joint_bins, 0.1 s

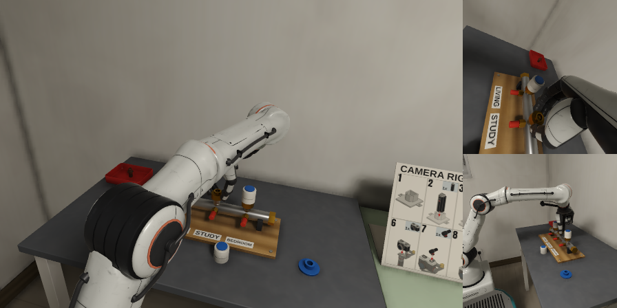R joints 28 25 66 7 96 -108, 674 -168 106, 0 -1 -100, 68 73 -1, 27, tips 20 44 176, 34 92 177, 9 92 177, -15 61 80, -31 60 72. Torso joints 223. Base. Camera -55 -201 595, 90 0 -44, 4 -100 8

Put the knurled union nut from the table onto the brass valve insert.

125 116 144 130 101 164 22 128 128 128 128 128 128 128 128 128 128 128 128 128 128 128 128 128 128 128
